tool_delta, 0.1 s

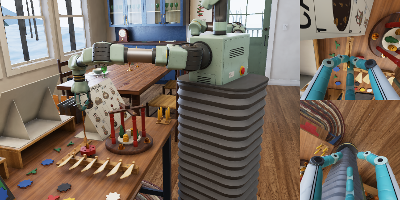R 293 316 1814, 0 100 0, 96 0 -29, 44, tips 0 -30 146, 26 15 147, -26 15 147. L -373 462 1365, 0 100 0, 93 0 36, 0, tips 0 6 146, 9 -5 146, -7 -3 146. Base. Camera 672, -1 30 95, 100 3 0

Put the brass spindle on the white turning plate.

R500500500500500500501t500499500i500500499m500500500 L500500475500500500499t500491495i487507492m513506492 B500500500
